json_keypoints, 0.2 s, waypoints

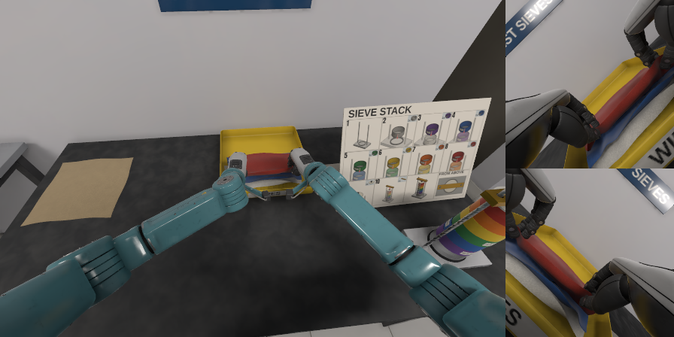R 630 -132 820, 42 7 -91, 89 16 42, 0, tips 14 39 124, 21 53 125, 4 52 125. L 613 40 820, 42 1 -91, -91 -2 -42, 0, tips 15 -37 124, 22 -52 125, 4 -50 125. Base. Head 0 48. Camera 150 0 1354, 67 0 -74, 0 -100 0
{"right": {"points": [579.8, -140.7, 928.6, 620.8, -133.7, 815.7, 638.6, -130.4, 824.1], "thumb": [14.4, 39.3, 124.4], "index": [21.3, 52.6, 125.4], "middle": [4.1, 52.0, 125.0]}, "left": {"points": [561.9, 38.1, 928.9, 603.7, 39.4, 816.0, 621.8, 39.7, 824.4], "thumb": [15.1, -37.4, 124.2], "index": [21.6, -51.5, 125.4], "middle": [4.0, -50.2, 124.8]}, "base": [0.0, 0.0, 0.000], "head": [0.001, 0.839]}

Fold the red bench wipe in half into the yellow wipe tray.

{"right": {"points": [579.1, -140.7, 928.4, 612.6, -135.1, 811.7, 646.8, -129.0, 828.2], "thumb": [15.1, 29.6, 124.4], "index": [21.3, 64.7, 125.9], "middle": [4.1, 63.4, 125.1]}, "left": {"points": [563.4, 38.9, 930.2, 596.9, 39.8, 813.5, 630.4, 40.1, 828.9], "thumb": [15.1, -29.8, 124.2], "index": [21.1, -63.6, 125.3], "middle": [4.0, -63.0, 124.8]}, "base": [-0.1, 0.8, 0.000]}
